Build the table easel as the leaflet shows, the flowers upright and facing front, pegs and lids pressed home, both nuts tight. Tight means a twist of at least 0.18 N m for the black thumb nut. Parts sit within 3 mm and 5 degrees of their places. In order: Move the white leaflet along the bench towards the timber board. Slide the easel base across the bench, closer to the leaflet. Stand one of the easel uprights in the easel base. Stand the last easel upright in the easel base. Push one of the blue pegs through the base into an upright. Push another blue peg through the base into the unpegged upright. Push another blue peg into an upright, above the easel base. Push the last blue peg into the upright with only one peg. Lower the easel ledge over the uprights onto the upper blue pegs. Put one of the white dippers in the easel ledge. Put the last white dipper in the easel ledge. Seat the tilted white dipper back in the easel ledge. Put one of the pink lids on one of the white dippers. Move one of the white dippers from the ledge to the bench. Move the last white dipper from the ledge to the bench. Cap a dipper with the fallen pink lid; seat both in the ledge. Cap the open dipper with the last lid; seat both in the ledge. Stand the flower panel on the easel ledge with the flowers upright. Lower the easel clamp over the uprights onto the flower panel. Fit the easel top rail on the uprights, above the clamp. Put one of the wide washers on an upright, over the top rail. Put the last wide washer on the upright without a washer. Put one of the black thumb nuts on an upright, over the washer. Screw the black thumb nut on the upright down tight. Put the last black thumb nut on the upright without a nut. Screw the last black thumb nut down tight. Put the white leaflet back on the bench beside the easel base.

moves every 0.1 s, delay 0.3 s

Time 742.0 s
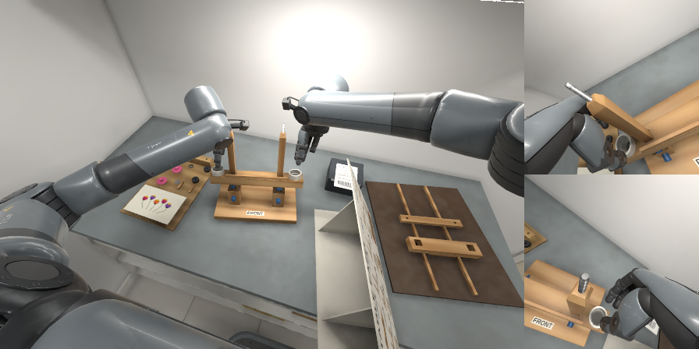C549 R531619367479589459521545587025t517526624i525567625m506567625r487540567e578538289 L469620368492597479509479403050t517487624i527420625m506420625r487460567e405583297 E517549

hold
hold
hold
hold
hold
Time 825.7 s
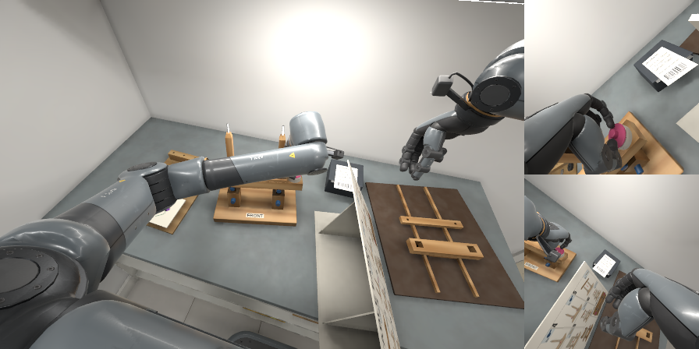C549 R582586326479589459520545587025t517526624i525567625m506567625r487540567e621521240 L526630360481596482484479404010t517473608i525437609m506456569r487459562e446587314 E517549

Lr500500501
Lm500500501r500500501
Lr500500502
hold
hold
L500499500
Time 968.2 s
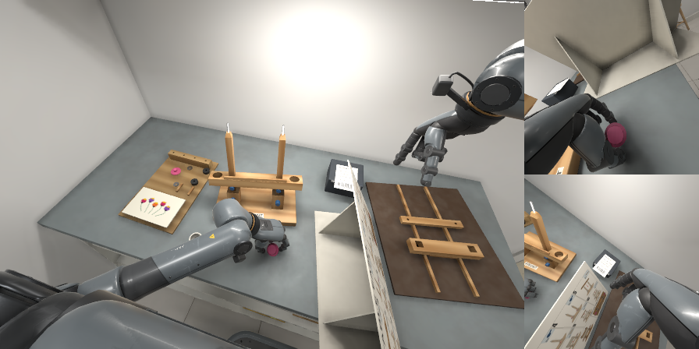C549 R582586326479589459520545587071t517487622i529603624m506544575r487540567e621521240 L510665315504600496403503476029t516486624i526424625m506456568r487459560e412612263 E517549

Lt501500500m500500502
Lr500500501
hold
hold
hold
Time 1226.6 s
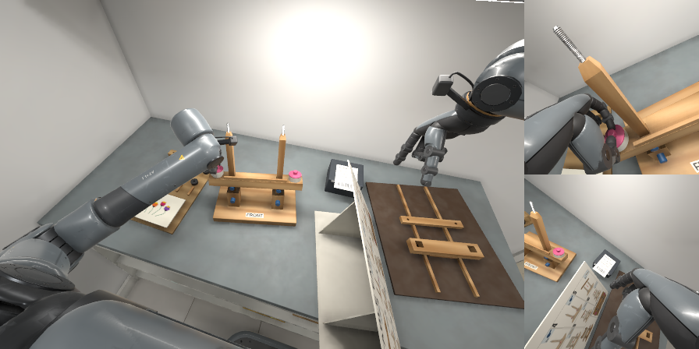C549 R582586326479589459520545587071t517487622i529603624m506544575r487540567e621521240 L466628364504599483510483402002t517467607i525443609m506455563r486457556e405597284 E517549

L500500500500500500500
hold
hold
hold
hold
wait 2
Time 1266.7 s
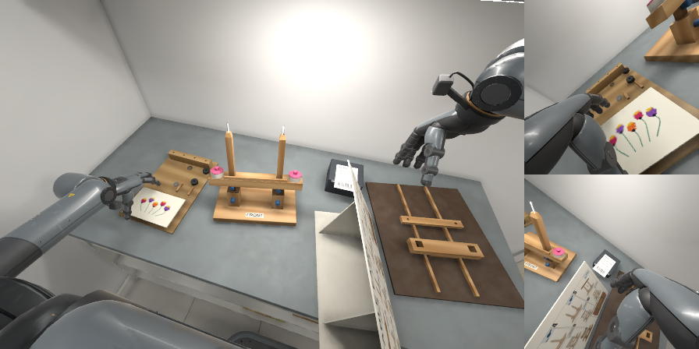C549 R582586326479589459520545587096t517487622i529606623m506607624r482606621e621521240 L401658355501600502467503406096t517526616i530381616m506380617r481380613e385585247 E517549

L500507500
L500504500500499500500
hold
hold
hold
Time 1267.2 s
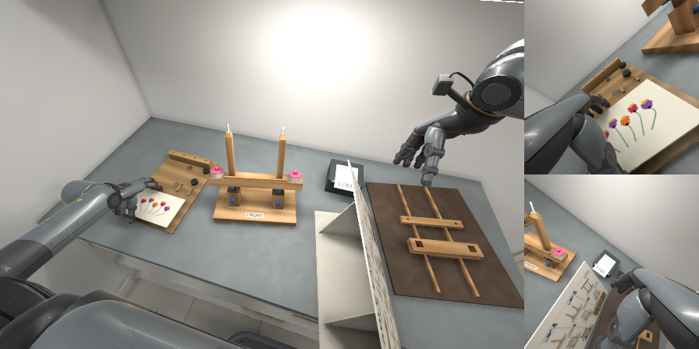C549 R582586326479589459520545587096t517487622i529606623m506607624r482606621e621521240 L400665355502600503467503406096t517526616i530381616m506380617r481380613e387588248 E517549

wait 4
Lt500499500i500503502m500503502r500502502
Lt500496501i499506504m500505504r501505503
Lm500505504r501505504
Lt500496501i499506503m500506503r501506503
Lt500496502i499506503m500507503r501505503
Lt500496502i499505503m500506503r501506503
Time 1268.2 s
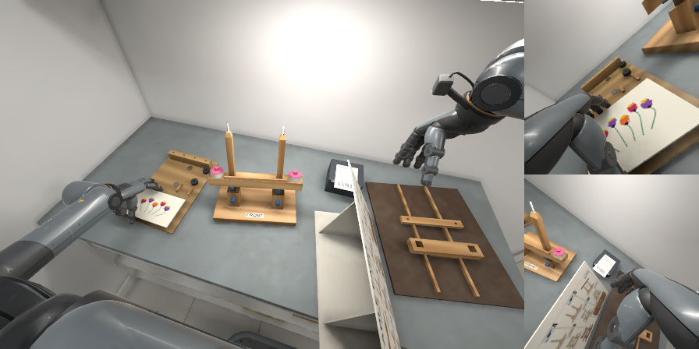C549 R582586326479589459520545587096t517487622i529606623m506607624r482606621e621521240 L400665355502600503468503405096t517524616i530384618m506383619r481382615e387589248 E517549

Lt500498501i500499500m500505502
L500501499t500503498m500505501r500504502
Lt500499501i500505502m500501500r500499500
Lt500492503i499509503m500502500r500501500
Lt500486505i499511504m500504501r500502501
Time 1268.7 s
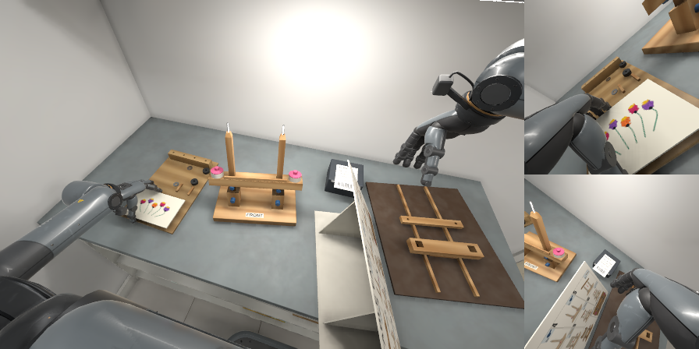C549 R582586326479589459520545587096t517487622i529606623m506607624r482606621e621521240 L400665356502600503468503405096t517520618i530389621m506391624r482390620e387589248 E517549

Lm500505501
hold
L500501501t499490503m500506501r500504501
Li499511504r500505501
hold
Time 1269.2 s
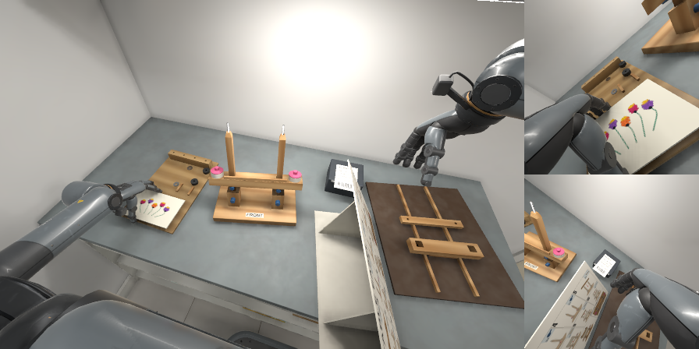C549 R582586326479589459520545587096t517487622i529606623m506607624r482606621e621521240 L400665355502600502468503405096t517518619i530389621m506392624r482391620e387589248 E517549

hold
Lt499491503r500503501
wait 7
R496501501t500512502i500495501m500494500r500496500 L500500500
R491501503500500499500t500518502i499490501m500488500r501490500 L500496500
R483502506501501498500t500517502i499488501m500487501r501489500e495495511 L501489501501500500500
R475502508502501497500t500513500i499488500m500487500r501489500 L503480503502499501500
R469503509502501497500t500512500i499488500m500488500r501489500 L508470507503497504500
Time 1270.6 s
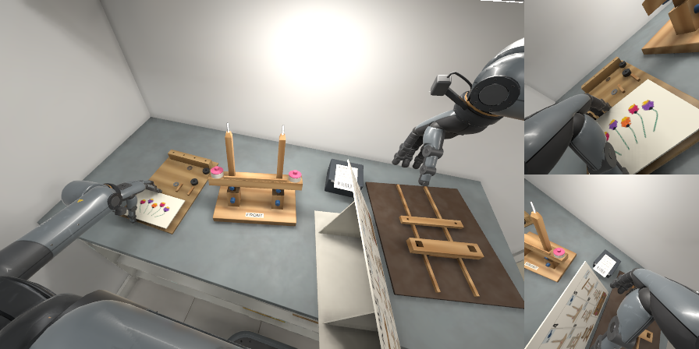C549 R581586326479589459520545587094t517493623i529603624m506603624r482604621e621521240 L400665355502600502468503405096t517520619i529390622m506392624r482392620e386588248 E517549

R466504511501502498500t500512500i499489500m500488500r501489500 L513462510503495508500
R465504512t500513500i499488500m500488500r501489500 L519455514505493511500
R466504513500501501500i499488500m500488500r501489500 L525451517507492513500t500491503
R466505514500501503500t500502500i499490500m500493500r501488500e485499523 L527449516509490516500
R467505514500500505500t500502500m500495500r500495500 L527448512510489517500
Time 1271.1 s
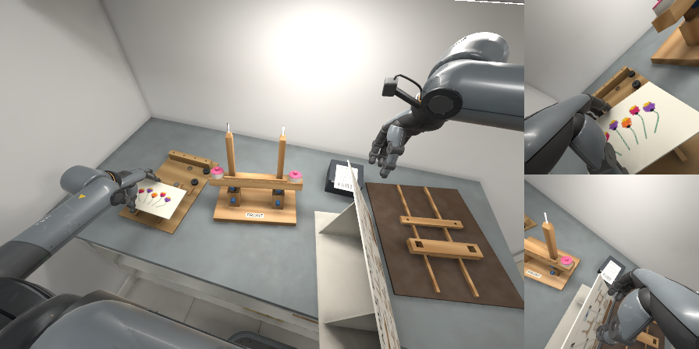C549 R566588331483590461525542587052t517515624i527583625m506583625r484585621e617520250 L404650359493600507473504404096t517520619i529391622m506393624r482392620e386588246 E517549

R468506514500499508500t500500499i500499500m500499500r500495500 L526450504511490518500
R469508512500498510500t500505499i500497500m500498500 L525452496512491519500
R472511509499497512500t500499500i500499500m500499500 L524460483514492518500
R476511506499496514500t500503500i500497500 L524469471515495518500e500501493
R480511502500495515500t500500501i500501500m500499500 L528479462516499516500e497498483
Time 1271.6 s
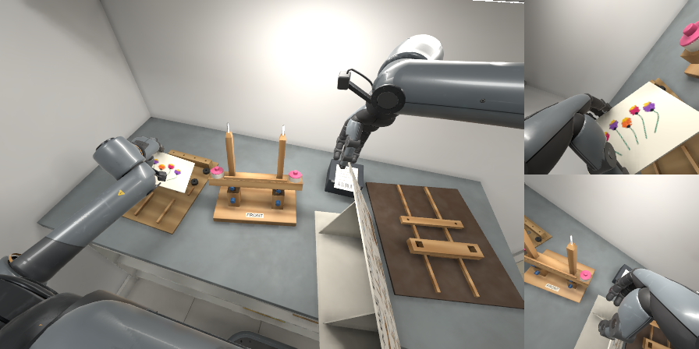C549 R547591339474588460520545587035t517521623i526572625m506573625r485573621e609521263 L417622364460590520489517402096t517520619i529391622m506393624r482392620e391594252 E517549

R483511499501495515500i500501500 L533488457516504514500e497497477
R486512496501495515500t500499500i500501500m500499500 L540496460515508510500e498498479
R488512494501494515500 L547501466514511507500e501501488
R490512494500495513500 L553503476511513504500t499492502i500509503r500503501e505507499
R492510495500496511500 L557503485509515502500e510513508
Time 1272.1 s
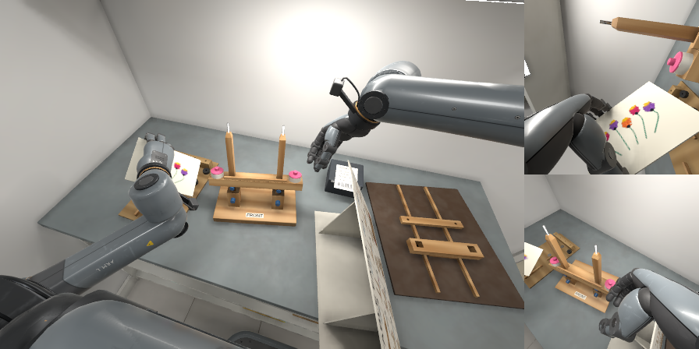C549 R534597341456578456499549587032t517523624i526571625m506572625r485572621e609530268 L432607347437565543484543411096t517520619i529391622m506393624r482392620e391595247 E517549

R495507496500497508500 L559504491507515501500e514518514
R497504497500498505500 L559504493506515500500e518520516
R498502498 L560504493505515499500e520519516
L560505491504516498500e521518516
L559507489504516498500e521517514
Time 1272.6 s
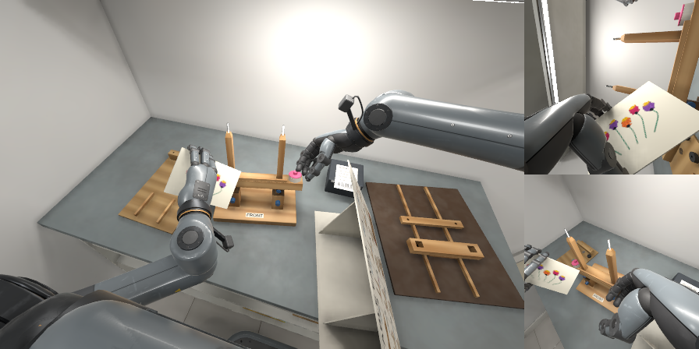C549 R529602338445568452482546587033t517522624i526571625m506571625r485572621e612539266 L462607338449551569462559429096t517519619i529390622m506392624r482391620e395600248 E517549

L557508488503515498500e521515513
L552508487503514497500
L545508487502513498500
L532507490501509499500
L519505494500506500500t499494502i500510503m500506501r500504501
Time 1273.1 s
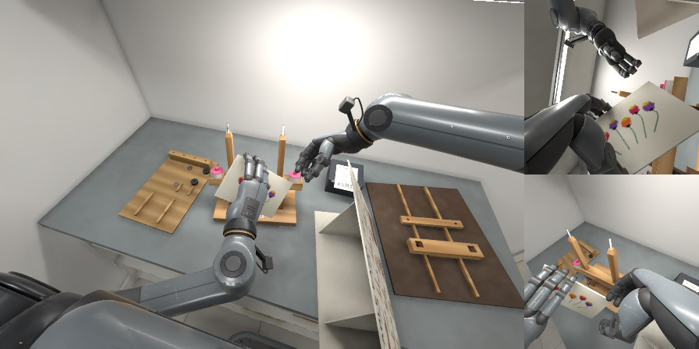C549 R529602337444568452482546587033t517522624i526571625m506571625r485572621e612540266 L494608332472545584448567447096t517519619i529390622m506392624r482391620e408611256 E517549

L509503498500503500500
R500500500
hold
hold
hold
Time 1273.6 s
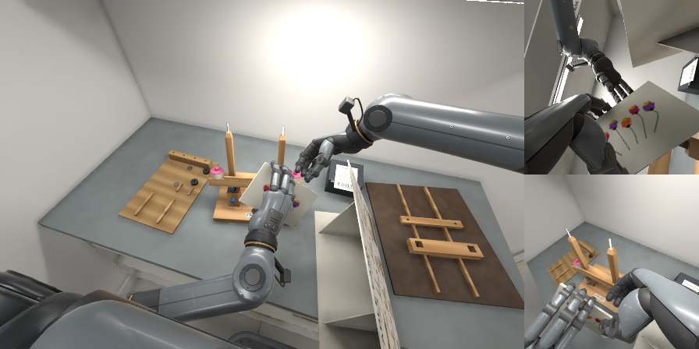C549 R529602337445568452482546587033t517522624i526571625m506571625r485572621e612540266 L507610329482544588444569454096t517520619i529391622m506393624r482392620e414614259 E517549

R499501499501499501500
R498503498
R495506497501499501500
R493509496502498501500
R492511495502498501500
R492511495502499502500
R493510494501499501500e499500501
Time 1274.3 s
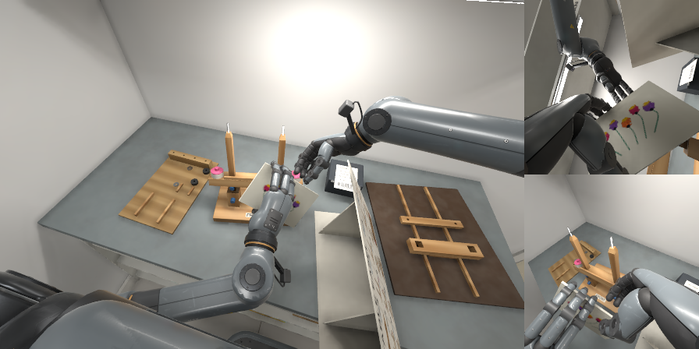C549 R528604337444568452480545587033t517522624i526571625m506571625r485572621e612541266 L507610329482544588444569454096t517520619i529391622m506393624r482392620e414614259 E517549

R494507494e499499501
R495504496e499500501 Lt499492502i500508503r499503501
R497503498 Li500508503r499503501
Li500509503r499503501
R500500500 Li500510503r499504501
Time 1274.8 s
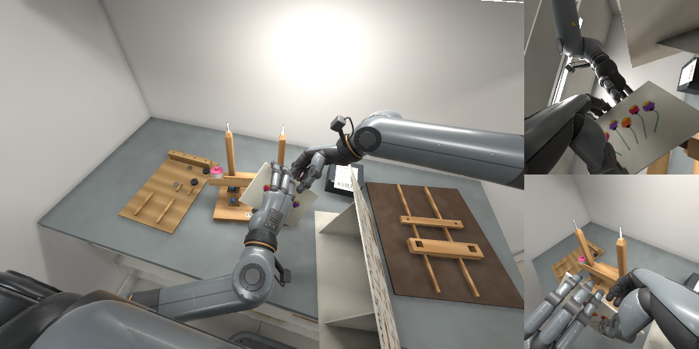C549 R524609334444568453477542588033t517522624i526571625m506571625r485572621e612542267 L507610329482544588444569454096t517520619i529391622m506393624r482392620e414614259 E517549

hold
hold
Rt500505500i499494500m500495500r501494500
Li500509503m500506501r499504501
Ri499494500m500495500r501494499 Li500509503r499504501
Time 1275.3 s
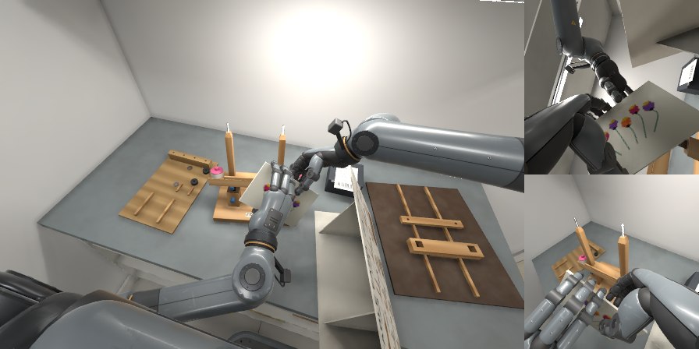C549 R523610334444568453477542588033t517522624i526571625m506571625r485572621e611542267 L507610329482544588444569454096t517519619i529391622m506393624r482392620e414614259 E517549

Rt500504500i499494500m500495500r501494499 Li500509503r499504501
Rt500504500i499494500m500495500r501494500 Li500509503r499504501
Ri499494500m500495500 Li500509503r499504501
Rt500504500i499494500m500495500r500495500 Li500509503r499504501
Rt500504500i499494500m500495500r500494500 Li500509503r499504501
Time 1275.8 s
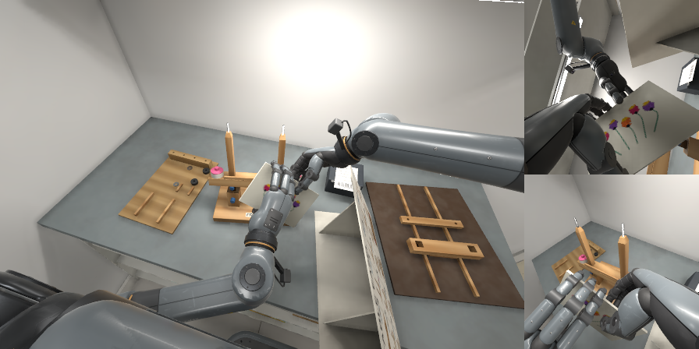C549 R523610334444568453477542588021t517527624i525564625m506565625r486564621e611542267 L507610329482544588444569454096t517519619i529391622m506393624r482392620e414614259 E517549

Rt500505500i499493499m500495500 Li500509503r499504501
Rt500505500i500498499m500495500r500495500 Li500510503r499504501
Rt500505500m500495500r500496500 Li500510503r499504501
Rt500505500m500495500 Li500510503r499504501
Rt500501500i500498500m500499500r500496500 Li500509503r499504501
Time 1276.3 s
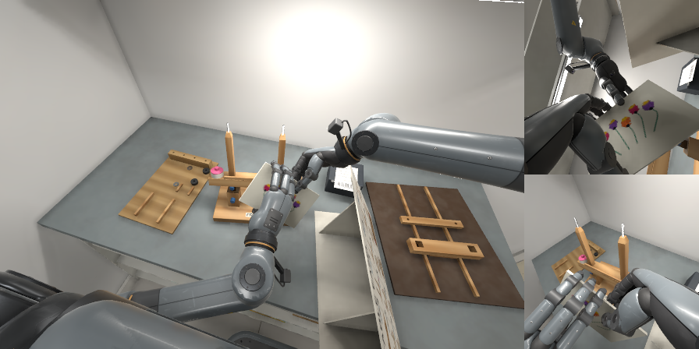C549 R523610334444568453477542588007t517533624i524555625m506557625r487556621e611542267 L507610329482544588444569454096t517519619i529391622m506393624r482392620e414614259 E517549

Rt500507497i500494498m500498498r500498499 Lt499493502i501509503r499504501
Rt501514494i499491496m500496497r500497498 Li501509503r499504501
Rt502519493i499490496m500495497r500496498 Li501510503r499504501
Rt502518493r500497499 Li501510503r499504501
Rr500498499 Lt499497501i500505502m500503501r500502501
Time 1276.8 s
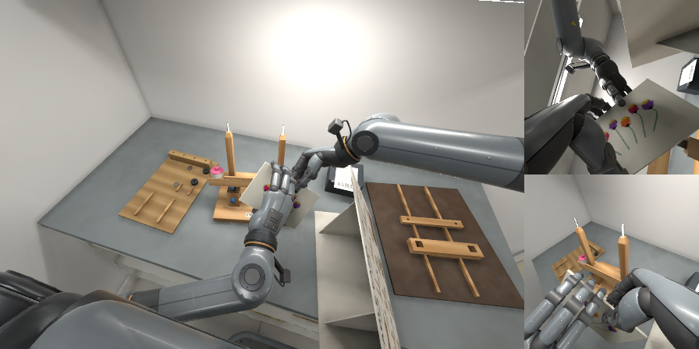C549 R523610334444568453477542588000t517537624i524554625m506553625r487552621e612542267 L507610329483544588444569455096t517519619i529391622m506393624r482392620e414614259 E517549

Rr500497499 Lt500499500i500499500m500500501r500499500
Rt502517494 Lt500501499i500499499m500499499r500499499
Lt500502499i500499499m500499499r500499499
Lt500502499i500498499m500498498r500498498
Lt500503498i500497498m500497498r500497498
Lt500508496i501492495m500489493r499491494
Li501493495m500489493r499491495
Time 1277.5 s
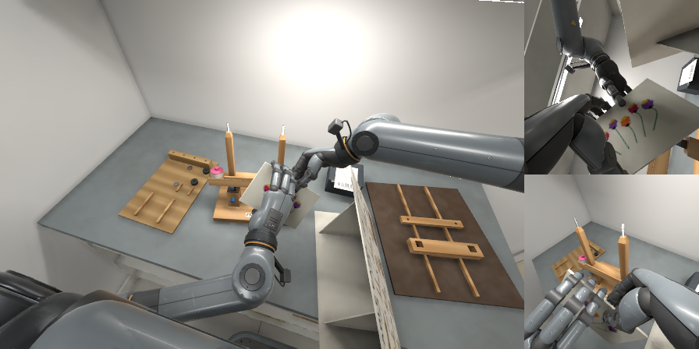C549 R523610333444568453477542588000t517538623i524554624m506553624r487552621e612542267 L507610329482544588444569454096t518522617i530389620m506391624r482390619e414614259 E517549

Lt499504498r499493496
hold
hold
hold
L500499498t500501499r500499500
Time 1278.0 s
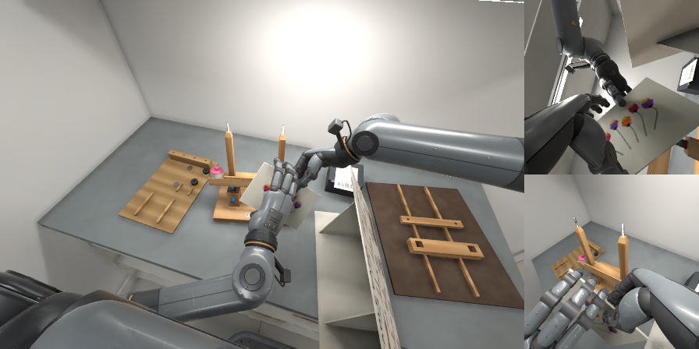C549 R523610334444568453477542588000t517538623i524554625m506553624r487551621e612542267 L507610329482544588444569454096t517528614i531380615m506379616r481380613e414614259 E517549

L501498495
L502496490t500502499
L503493486
L504489482
L505485479501500499500
L506480482503500499500e508504498
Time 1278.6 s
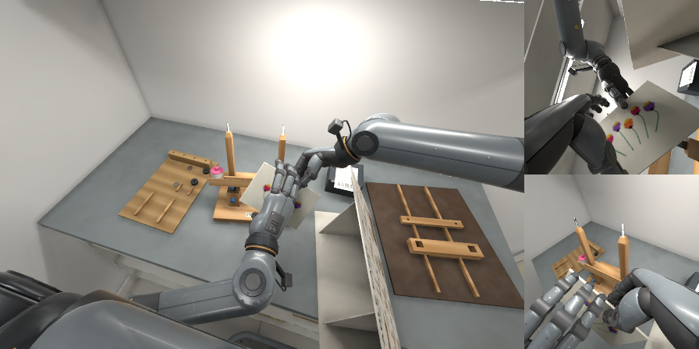C549 R523610334444568453477542588000t517538623i524554625m506553624r487551621e612542267 L508609326482544588444569454096t517526616i531380615m506379616r481379613e414614258 E517549

L506474487504500500500e510504502
L504470493e512505501
L501469496500500500500e512505500
L498476496498500500500
L497484496497500501500
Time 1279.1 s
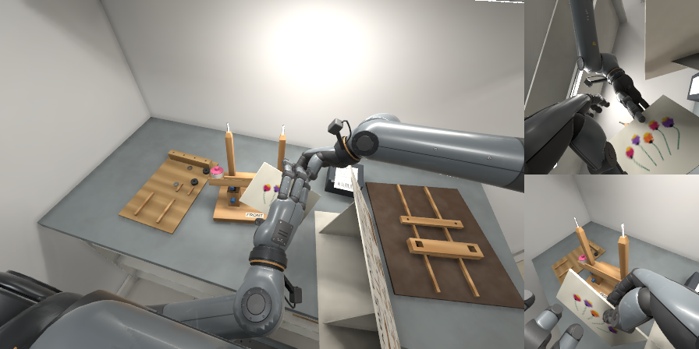C549 R523610334444568453477542588000t517538623i524554625m506553624r487551621e611542267 L510598317483541590444571457096t517528615i531380615m506379616r481379613e418617255 E517549

L498493498498500500500
L500498499
L500500500500500500500
hold
hold
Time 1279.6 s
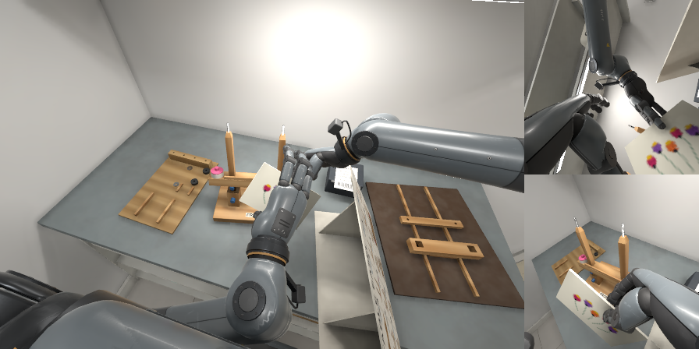C549 R523610334444568453477542588000t517538623i524554625m506553624r487551621e611542267 L510589316483544588444569455096t517528615i531380615m506379616r481379613e422619254 E517549

L500499500e498498506
L500498500e498497516
Le498497518
hold
hold
hold
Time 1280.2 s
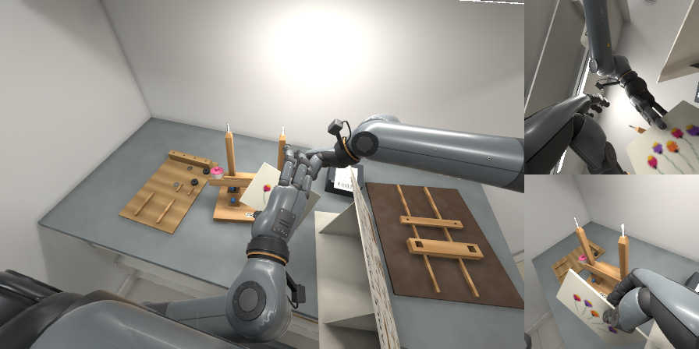C549 R523610334444568453477542588000t517538623i524554625m506553624r487551621e611542267 L510588316483544588444569455096t517528615i531380615m506379616r481379613e422618258 E517549

Rt503517494i499489496r500497499
hold
L498498504500499499500
L495496510500498499500
R501500499502500499500 L491494521499495498500
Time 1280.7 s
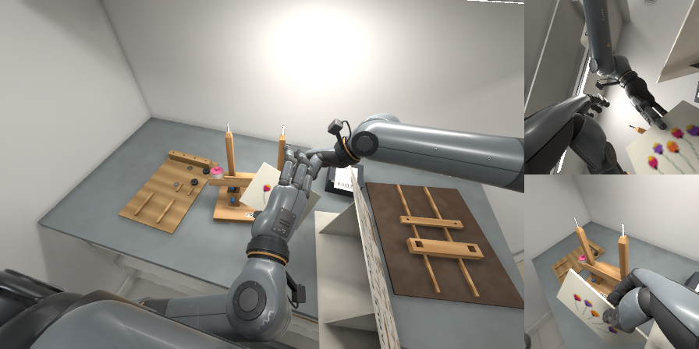C549 R523610334444568453477542588000t517538623i524554625m506553624r487551621e611542267 L510588316483544588444569455096t517528615i531380615m506379616r481379613e422618260 E517549

R502500499504499498500 L486491534499492497500e505500512
R504501498508498496500 L481488544499491495500e506499516
R506503497513498494500 L477487550499489495500e508499517
R506503496517497492500 L474489552498489495500
R505503495518497491500 L472491553497489495500
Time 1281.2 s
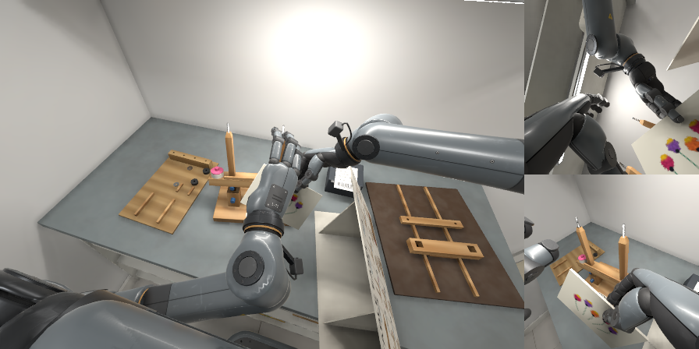C549 R524610333446572455477539589000t518538623i524554625m506553624r487550621e612542267 L505585327477546586451571449096t517528615i531380615m506379616r481379613e423618263 E517549

R502503496518498490500 L468495551496491496500
R498504498518498489500i499489495m500497499 L465500549494492497500
R493503500517499488500 L461507546492494498500e492493510
R488502503516501487500 L458513542491496498500e485492506
R480499506516504484500 L454517535489499499500
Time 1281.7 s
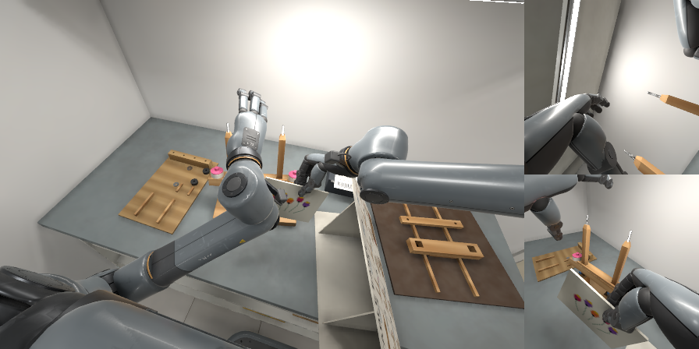C549 R527612332462590479477513597000t518538623i524554625m506553624r487550621e615538262 L489582355465553577468570437096t517528615i531380615m506379616r481379613e426617271 E517549

R473495509515506482500 L451522529486502499500
R466488513512509483500 L449525522484505499500
R461482517508512483500 L447526515483507499500
R460476522502513485500e439483542 L446526506482508498500
R463473527495512490500e440480532 L447526498482509496500
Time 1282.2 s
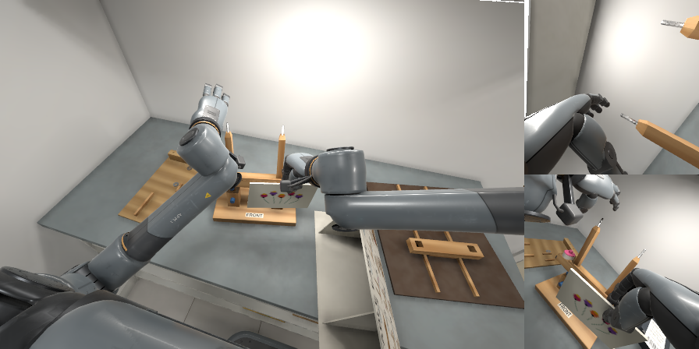C549 R518612336490599508484490598000t518538623i524554625m506553625r487550621e610545269 L465591375465570562471555422096t517528615i531380615m506379616r481379613e418613272 E517549

R473478531489510496500e453486520 L450525488482509493500
R484485534484508503500 L453524480483508491500
R494493532484505507500 L458523473484507489500
R501501527488502508500 L460524468485505487500
R503505518493501506500 L464523466487503487500e491492463
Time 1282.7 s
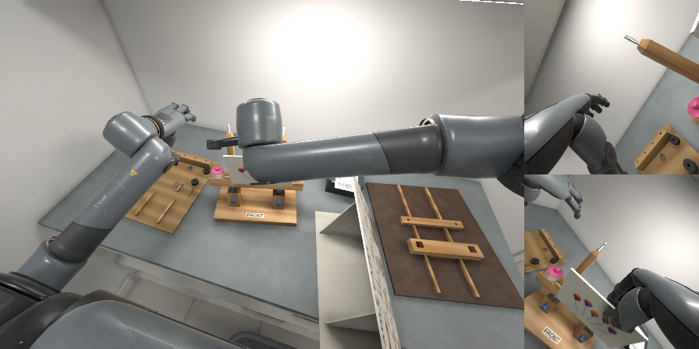C549 R501601351509600500504500600000t518538623i524554625m506553625r487550621e581539288 L438607374479589540460529413096t517528615i531380615m506379616r481379613e401603262 E517549

R502504509496500504500 L470521468490502487500
R501502503 L479516475493501490500
R501501501 L487510483495500494500
L493505492497499497500
L498502498
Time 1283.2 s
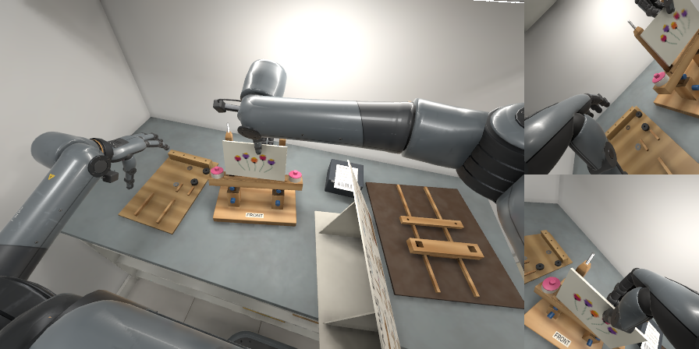C549 R500601360499598482506518598000t518538623i524554625m506553625r487550621e574542291 L418619356503598519458519411096t517528615i531380615m506379616r481379613e392596242 E517549

hold
hold
R500500500501499500500
R501500500503497500500
R501501502504495501500
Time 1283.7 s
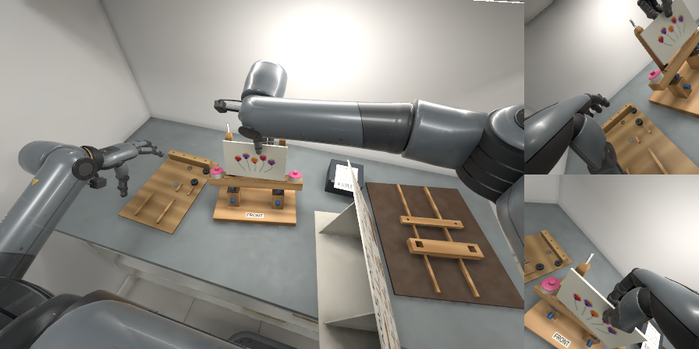C549 R500602361499598482506518598000t518538623i524554625m506553625r487550621e574543291 L416621353507598516459517410096t517528615i531380615m506379616r481379613e392596238 E517549

R501502503505493501500
R501503503504494501500
R501504502503495501500
R501505502
R500506501
